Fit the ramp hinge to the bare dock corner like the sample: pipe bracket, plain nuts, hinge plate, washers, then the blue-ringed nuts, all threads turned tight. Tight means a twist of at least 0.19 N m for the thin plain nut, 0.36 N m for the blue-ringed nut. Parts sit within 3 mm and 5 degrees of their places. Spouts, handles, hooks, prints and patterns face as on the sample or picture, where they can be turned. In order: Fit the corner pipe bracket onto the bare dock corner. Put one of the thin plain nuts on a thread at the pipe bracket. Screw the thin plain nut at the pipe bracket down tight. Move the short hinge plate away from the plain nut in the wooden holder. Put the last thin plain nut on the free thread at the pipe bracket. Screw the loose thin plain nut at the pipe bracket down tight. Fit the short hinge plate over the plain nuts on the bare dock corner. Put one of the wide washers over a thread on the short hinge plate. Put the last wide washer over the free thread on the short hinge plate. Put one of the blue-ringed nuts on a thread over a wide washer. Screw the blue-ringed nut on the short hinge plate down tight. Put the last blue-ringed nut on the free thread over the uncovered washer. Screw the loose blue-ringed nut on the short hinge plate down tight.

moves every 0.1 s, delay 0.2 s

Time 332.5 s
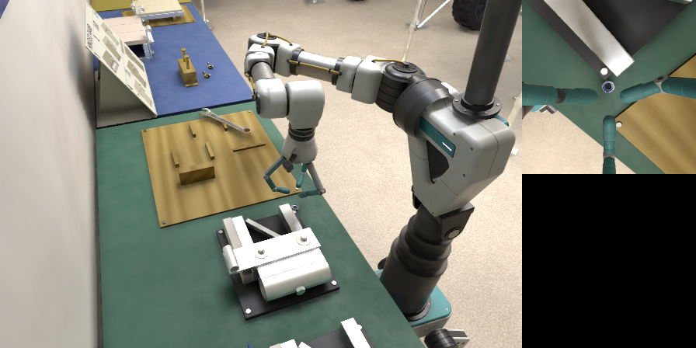C541 R524674422500600500439500580028t500480667i518510668m482510667e505612508

hold
hold
hold
R502505500500501500500
R502512500500502500500
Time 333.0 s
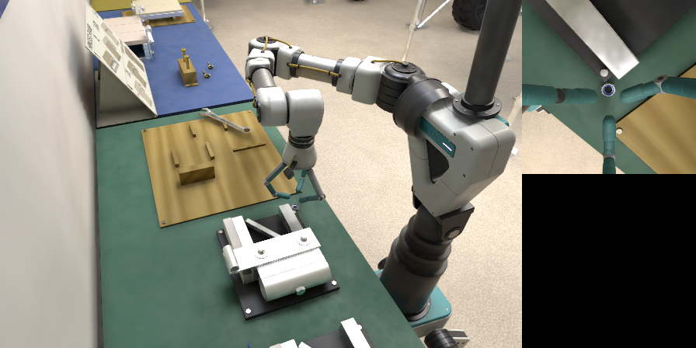C541 R524677422500600500439500579028t500480667i518510668m482510667e505613508

R502522500e503509505
R501528499
R501525499
R501518499
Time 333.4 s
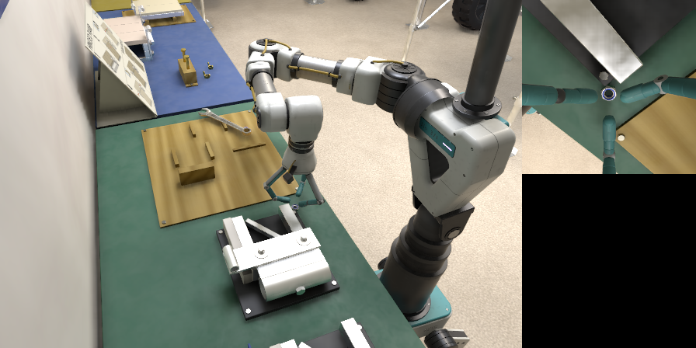C541 R524683422500600500440500580028t500480667i518510668m482510667e506616508

R502509500
hold
hold
Rt500502501i497499500m502499501
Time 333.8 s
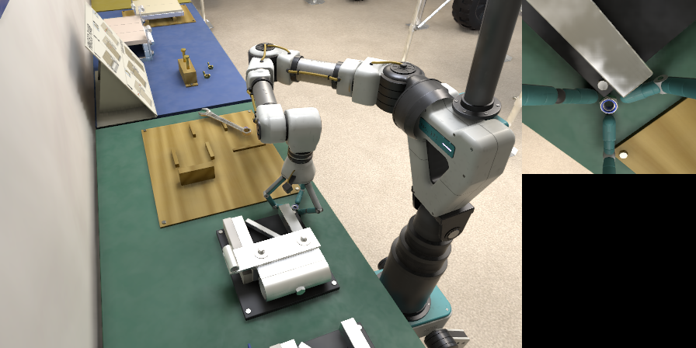C541 R524688422500600500441500580028t500480667i518510668m482510667e506618508

Rt500504501i495497500m504498501
Rt500504501m504497500
Rt500504501i496497500m505497500
Rt500505501i496497500m505497500
Rt500501500i499499499m501499499
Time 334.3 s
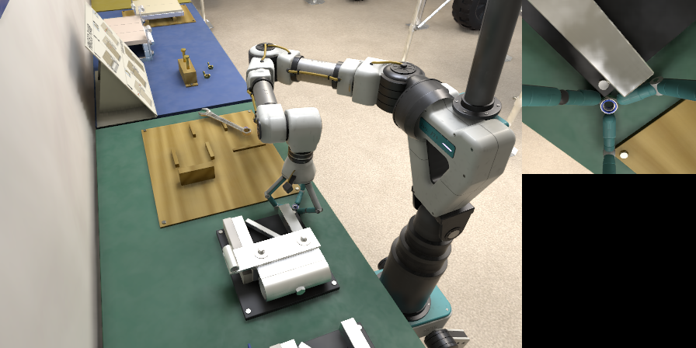C541 R524688422500600500440500580019t500484667i513508668m486508668e506618509

Rt500502498i495498497m504497497
Rt500505496i492496494m507495494
Rt500507496i490495494m509494494
Rm509495495
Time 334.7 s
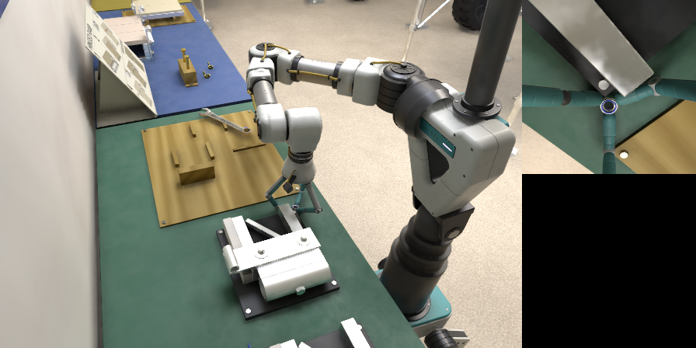C541 R524688422500600500440500580016t500486667i512507667m487507667e506618509

R501499499
hold
hold
R501493498
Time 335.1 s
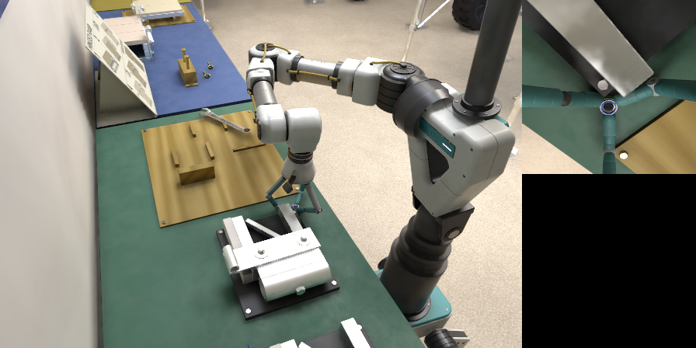C541 R524688422500600500441500580015t500487666i512506667m488508667e506618509

R501486498
R501474496
R501463495500498500500
R501451494501488500500
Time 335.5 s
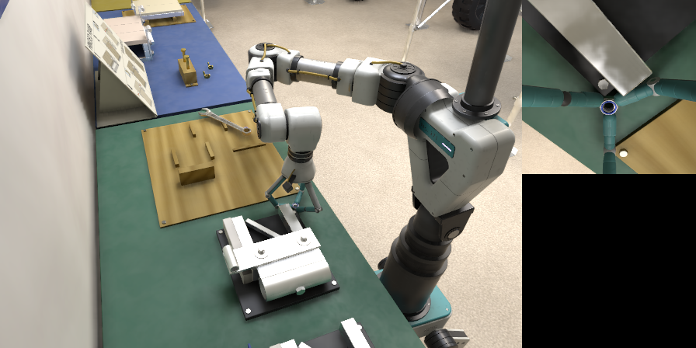C541 R524686422500600500441500580015t500487666i512506667m488508667e505616508

R501443492501474500500
R502443488501458500500e493475485
R502449483500448500500e493477481
R502460477500441500500e490484474
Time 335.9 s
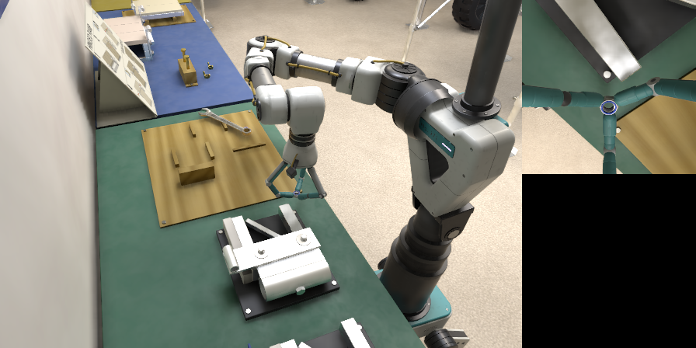C541 R524669420500600500427500568015t500487666i512506667m488508667e503608503

R501469471500439500500e491480472
R501478466501438500500i490497495m508493495e489484467
R501484461500439500500e490485463
R502492454500440500500e490487458
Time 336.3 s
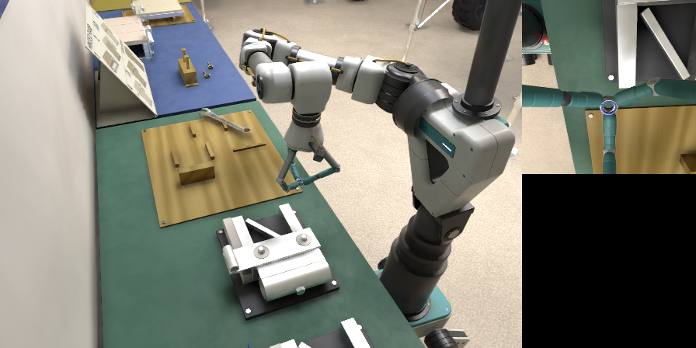C541 R524655412500600500400500505015t500487666i512506667m488508667e500601493

R501498448500441500500e491489452
R501504446500442500500
R502510449500444500500
R502517458500452500500
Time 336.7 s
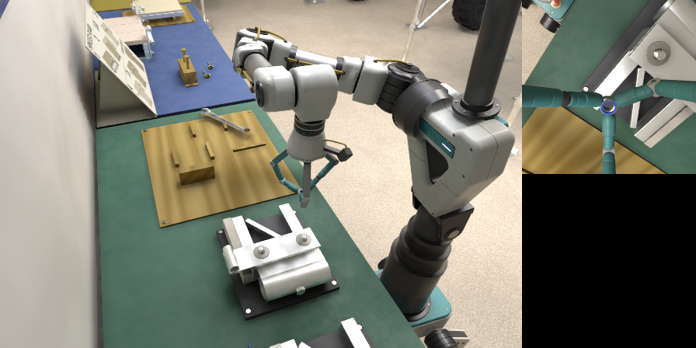C541 R524653396500600500422500437015t500487666i511507667m488507667e496597475

R501521469499461500500
R501520481499476501500
R501517489
R501510494
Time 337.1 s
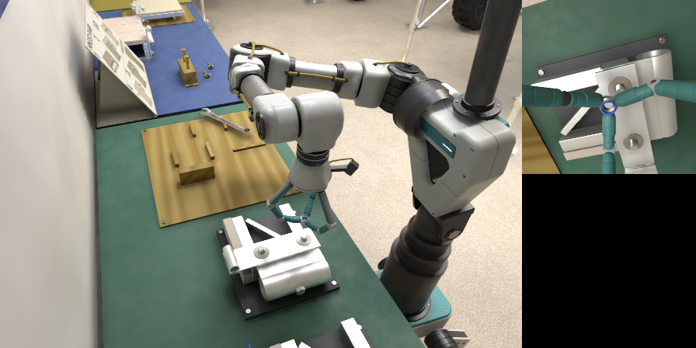C541 R525659382501600501467501406015t500487666i511507667m488507667e495602463

hold
R501500499500500500500
hold
hold
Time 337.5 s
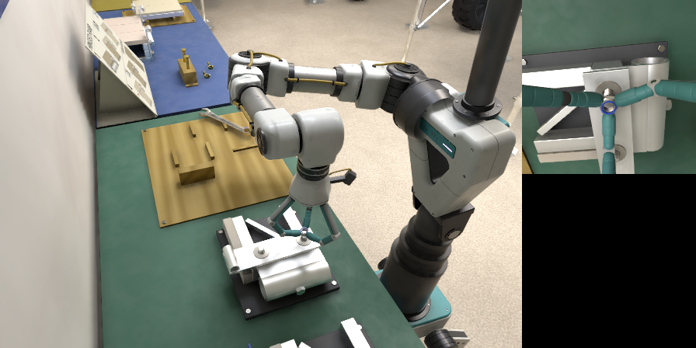C541 R525663380500600500473500404015t500487666i511507667m488507667e494604462

hold
R502501500
R502503500
R502505500
R501506500
R501506500
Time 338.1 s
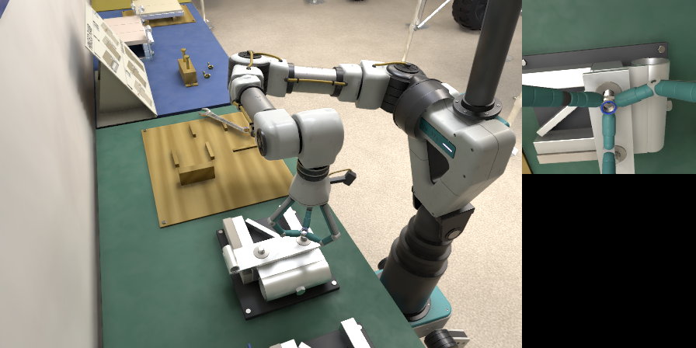C541 R525663380500600500473500404015t500487666i511507667m488507667e494605462

R501506500
R502506499
R502506499
hold
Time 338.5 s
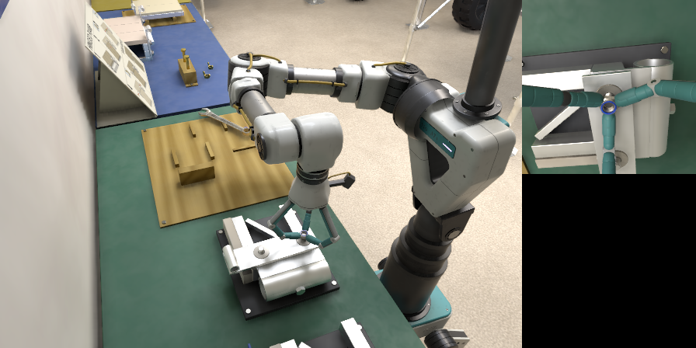C541 R525666380500600500472500404014t500487666i511507667m488507667e494606462

R501498500t500505498i492495496m509495495
hold
hold
hold
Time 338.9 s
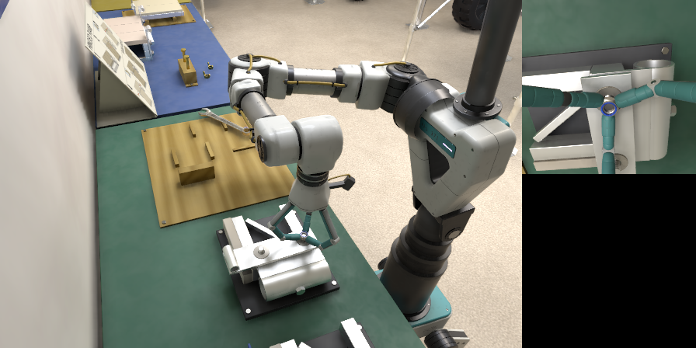C541 R525666380500600500472500404014t500487666i511507666m488507666e494606462

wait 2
R501499500500504500500
R501500500500511500500
R501501500500523500500
R501502499500536500500
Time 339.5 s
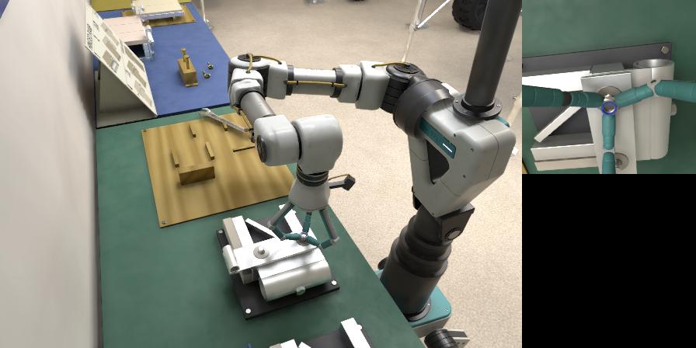C541 R525666380500600500468500405014t500487666i511507666m488507666e494606462

R501503500500547501500
R501502500500554501500
R501501500500557500500
R501501500500558500500
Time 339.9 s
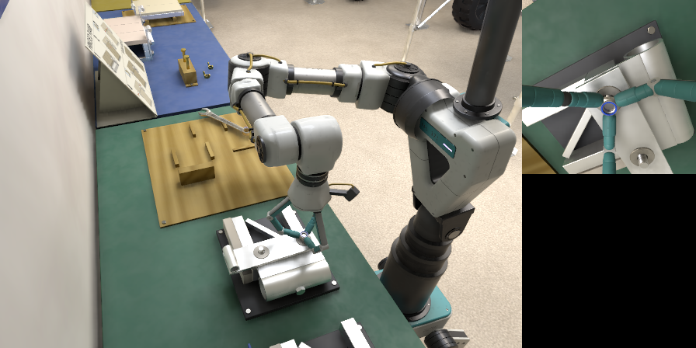C541 R525666380500600500427500432014t500487666i512506666m489507666e494605462

R501501500500558500500
R501501500500557501500
R501501500500557500500
R502501500500558500500
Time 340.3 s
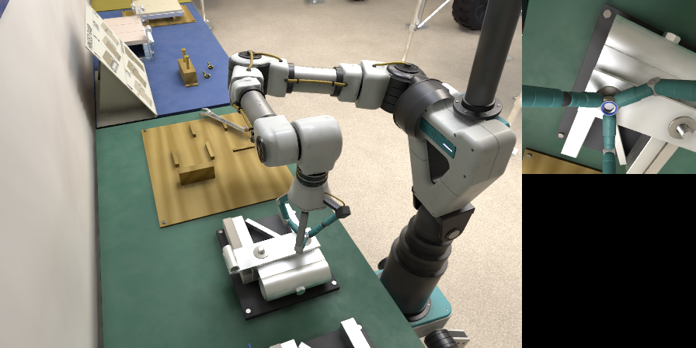C541 R525666380500600500400500495014t500487666i512506666m489507666e494604462

R502501500500558500500
R502501500500558501500
R502501500500558501500
R502501500500558501500
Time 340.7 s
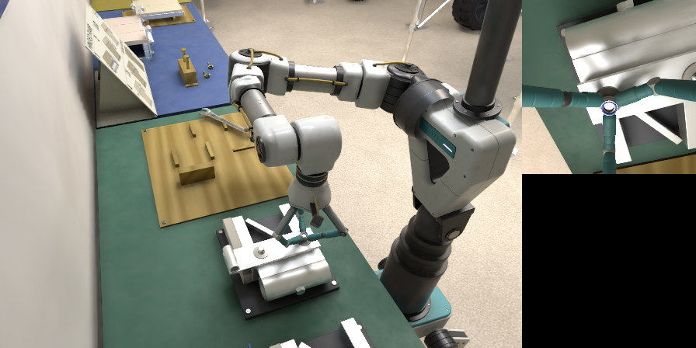C541 R525666380500600500420500559014t500487666i512506666m489507666e495603463

R502501500500558500500
R502501500500558500500
R502501500500558500500i491497497m507495497
R502501500500557500500
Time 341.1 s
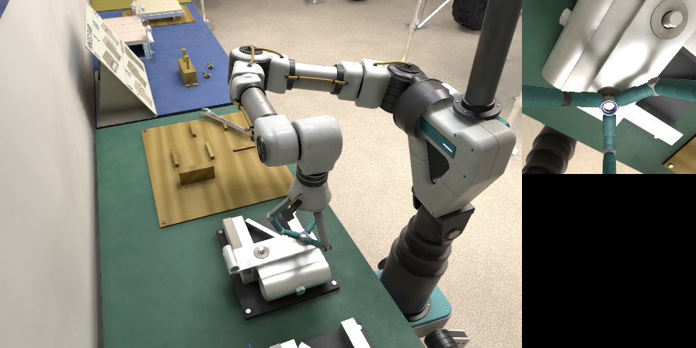C541 R525666380500600500476500597014t500487666i512506666m489507666e495601463

R502501500500557500500
R502501500500558500500
R502501500500558501500
R502501500500558501500
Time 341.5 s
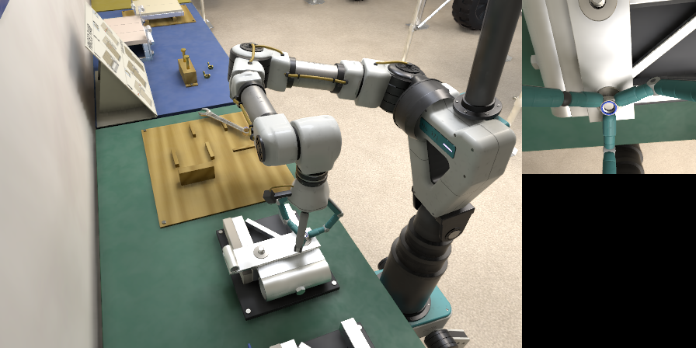C541 R525666380500600500544500590014t500487666i512506666m489507666e495599463

R502501500500557500500
R502501500500558500500
R502501500500558500500
R502501499500558500500
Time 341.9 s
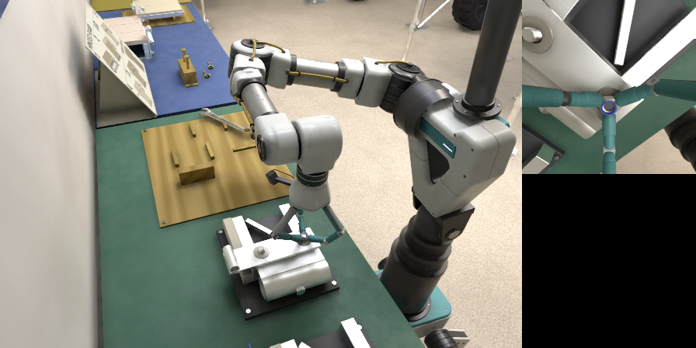C541 R525666380500600500591500541014t500487666i511506666m488507666e495597464

R502501499500557500500
R502501500500557500500
R502501500500558500500
R502501500500556500500
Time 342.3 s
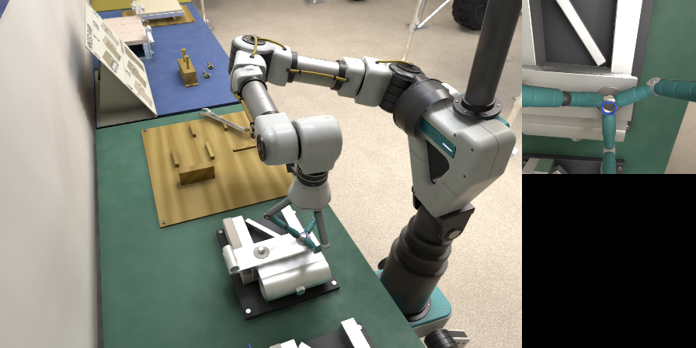C541 R525667380500600500596500474014t500487666i511506666m488507666e496595464

R501501499500541500500
hold
hold
hold
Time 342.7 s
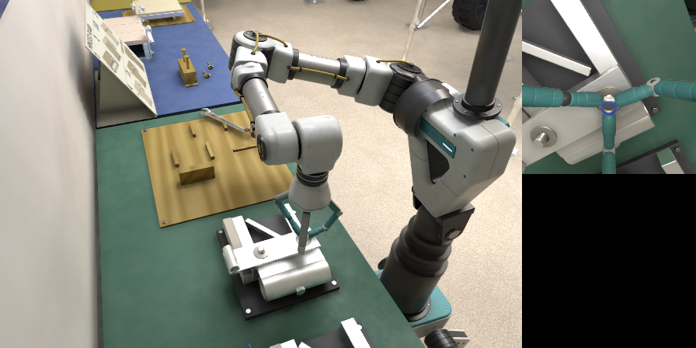C541 R525667380500600500570500429014t500487666i511506666m488507666e496593464

hold
R501499499
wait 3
R501500499500497500500t500504498i494498497m505497497
R502501500500492500500t500501500i498499500m501499500
R502501500500476500500t500499500i501500500m499500500
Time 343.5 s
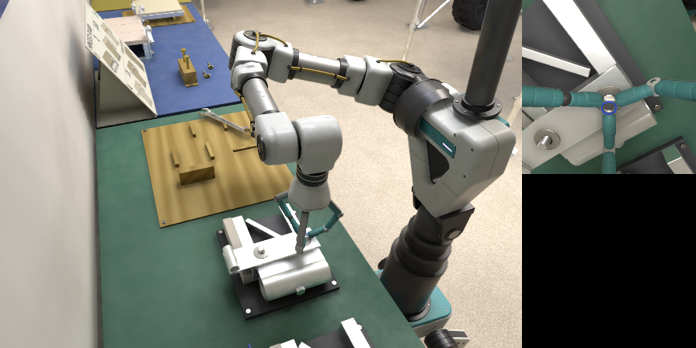C541 R525666380500600500570500428014t500487666i511506667m488507667e496593464

R502501500501459500500t500498500i501501500m499501500
R501501499501443500500t500498500i502501500m499501500
R501500499500433500500t500498500i502501500m499502500
R501499499500428500500t500498500i502501500
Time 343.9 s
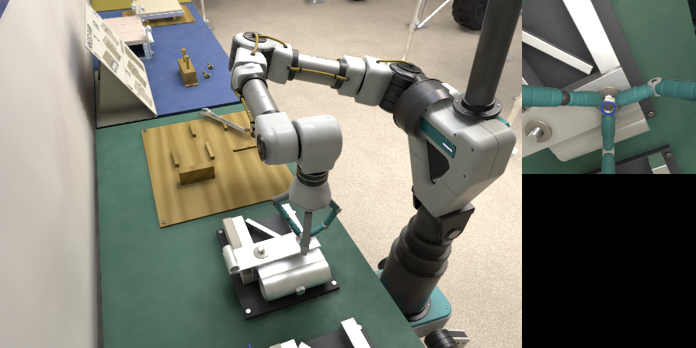C541 R525667380500600500589500454018t500485666i513508667m486507667e496595464

R502499500500426500500i502500500
R501499499500425501500i502501500m499501500e499508500
R502499499500425500500
R501499499500426500500t500499501m499500500
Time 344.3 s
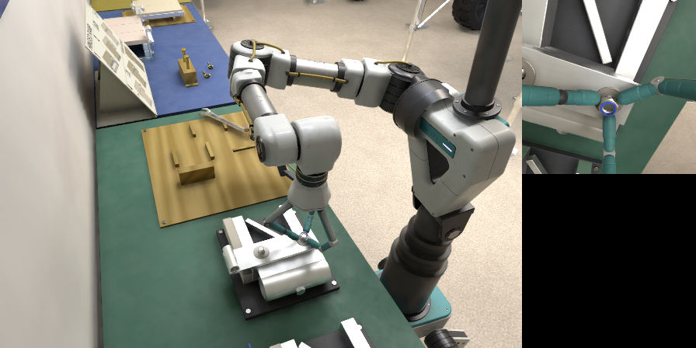C541 R525667380500600500593500537023t500482666i515509667m485509667e495599463

R501499500500426500500
R501500500500426500500
R501499499500425500500
R501499499500425500500
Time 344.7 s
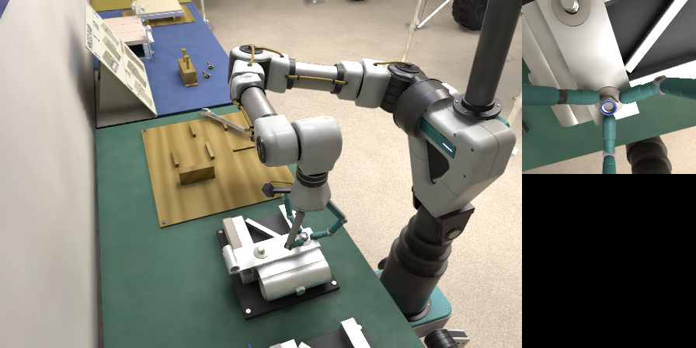C541 R525667380500600500529500596025t500481667i516509667m484509667e495602463

R501499499500426500500e499507501
R501499499500426500500
R502499500500426500500
R502499500500425500500
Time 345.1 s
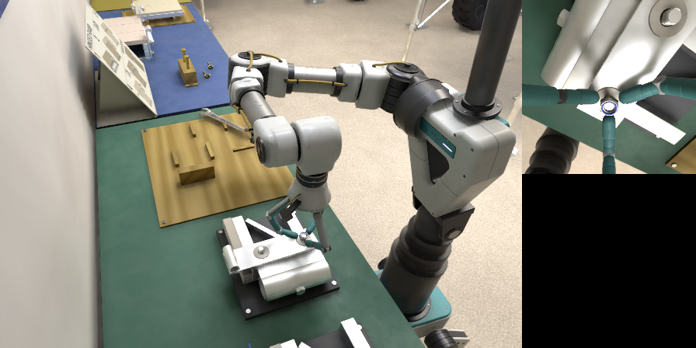C541 R525667380500600500443500582025t500481667i516509667m484509667e494605462

R501499500500425500500
R501499499500425500500e500506502
R501499499500426500500
R501499499500426500500
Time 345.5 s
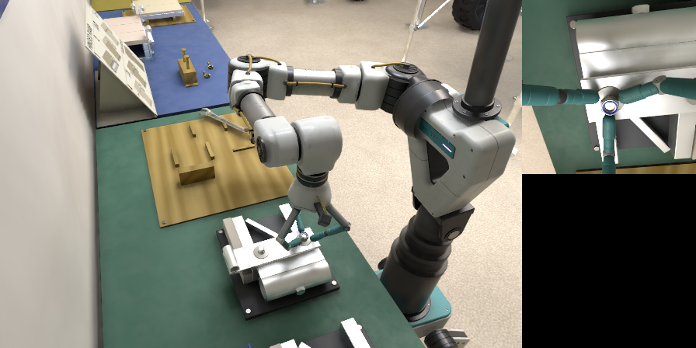C541 R525667380500600500400500507025t500481667i516509667m484509667e494608462

R501500500500426500500
R501500499500426500500
R501499499500430500500
R502499499500450500500
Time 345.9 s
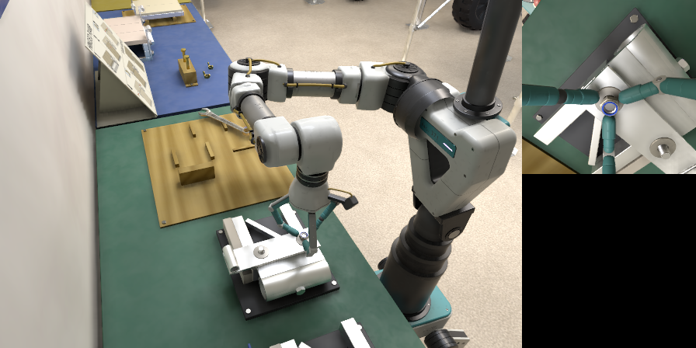C541 R525667380500600500432500426025t500481667i516509667m484509667e494610462

hold
hold
R501499499500498501500
hold
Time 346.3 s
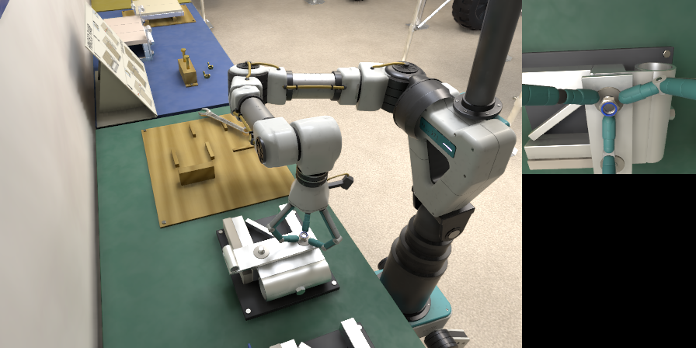C541 R525667380501600500480500402025t500481667i516509667m484509667e494611461

hold
R501499500500503500500t500503500i498499500m502499500
R501498500500509500500t500505500i496498500m504498500
R501498500500524500500t500505500
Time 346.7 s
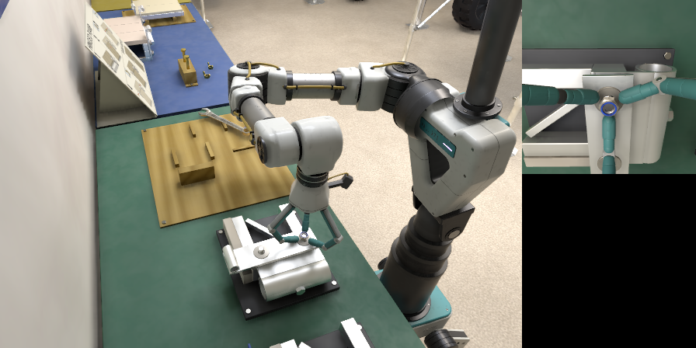C541 R525667380500600500481500402025t500481667i516509667m484509667e494611461

R502498499500541500500t500505500i496498500m504498500e500495503
R502499499500557500500t500501500i499500500m500499500
R501499499500567500500t500503498i496498498m504497498
R501500499500572500500t500506495i493496495m507495495
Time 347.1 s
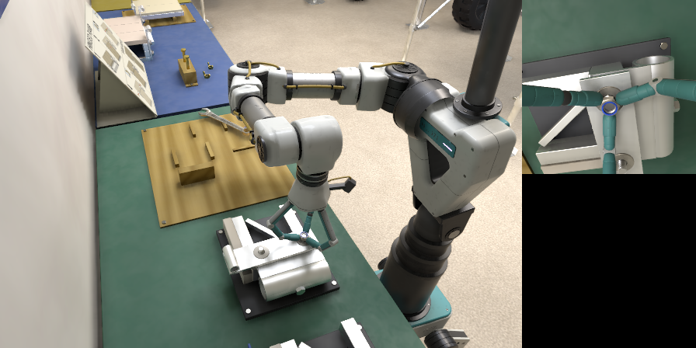C541 R525667380500600500451500413016t500487668i513507668m487508668e494609462

R501499499500574500500t500508495i491495494m510494494
R501499499500575500500m508494495e500493504
R501498500500575500500i491496496
R501499500500575500500
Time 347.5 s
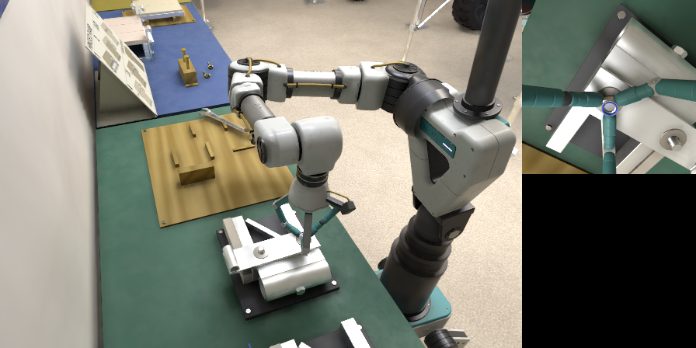C541 R525667380500600500402500480014t500487666i512507666m489508667e494608462

R501499500500575500500
R501499500500574500500
R501498500500574500500
R501498500500574500500e501491504
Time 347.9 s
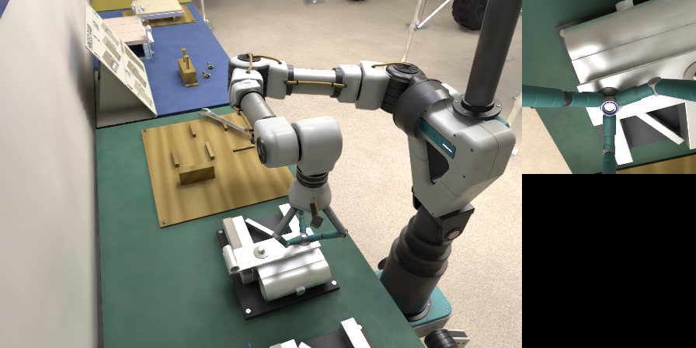C541 R525667380500600500424500565014t500487666i512507666m489507667e494605462

R501499500500575501500
R501499500500575501500
R502499500500575500500
R502498500500574500500
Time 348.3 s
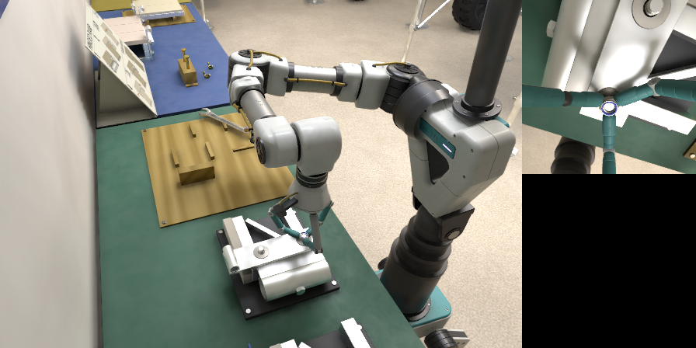C541 R525667380500600500503500600014t500487667i512507667m488507667e494602463

R502498500500574500500
R502498500500574500500e502490503
R502499500500575500500
R502498500500575501500
